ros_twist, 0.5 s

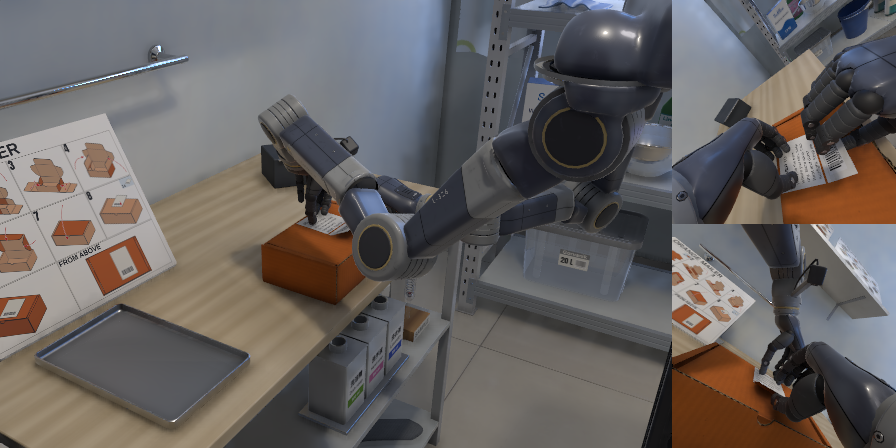R 483 -15 861, 75 -3 -66, 66 -3 75, 19, tips 15 27 124, 21 61 125, 4 61 125, -13 61 122, -28 64 109. L 562 -20 850, 1 0 -100, -18 98 0, 29, tips 15 -25 124, 21 -69 125, 4 -69 125, -12 -70 122, -28 -72 109. Base. Camera -32 956 1372, 45 -79 -43, -86 -50 2

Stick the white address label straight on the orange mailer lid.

right_twist: {linear: {x: -0.036, y: 0.000, z: 0.011}, angular: {x: 0.00, y: 0.00, z: 0.00}}
right_gripper: {position: 0.016}
right_thumb: {thumb_x: 0.001, thumb_y: 0.008, thumb_z: 0.001}
right_index: {index_x: 0.000, index_y: 0.000, index_z: 0.000}
right_middle: {middle_x: 0.000, middle_y: 0.000, middle_z: 0.000}
right_ring: {ring_x: 0.000, ring_y: 0.000, ring_z: 0.000}
right_little: {little_x: 0.000, little_y: 0.000, little_z: 0.000}
left_twist: {linear: {x: -0.001, y: 0.000, z: 0.000}, angular: {x: 0.00, y: 0.00, z: 0.00}}
left_gripper: {position: 0.033}
left_thumb: {thumb_x: 0.000, thumb_y: 0.000, thumb_z: 0.000}
left_index: {index_x: 0.000, index_y: 0.000, index_z: 0.000}
left_middle: {middle_x: 0.000, middle_y: 0.000, middle_z: 0.000}
left_ring: {ring_x: 0.000, ring_y: 0.000, ring_z: 0.000}
left_little: {little_x: 0.000, little_y: 0.000, little_z: 0.000}
cmd_vel: {linear: {x: 0.000, y: 0.000}, angular: {z: 0.000}}
